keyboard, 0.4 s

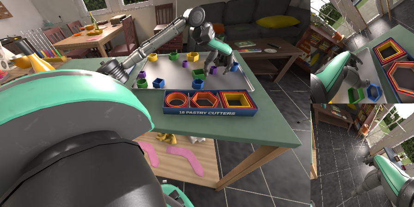R 468 -12 -87, 0 100 -1, 84 1 55, 96, tips 15 -12 123, 21 106 124, 4 106 125, -13 107 122, -28 104 102. L 212 270 414, 0 100 -2, -100 0 6, 38, tips 15 -10 125, 15 -82 125, 7 -44 73, -10 -40 65, -22 -39 59. Base. Head 57 40. Camera 354, -10 70 70, 99 14 0

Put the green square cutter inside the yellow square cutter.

L> a26 f10 w74 q3 z3 thumb 0 2 0 index 0 -4 0 middle 0 0 1
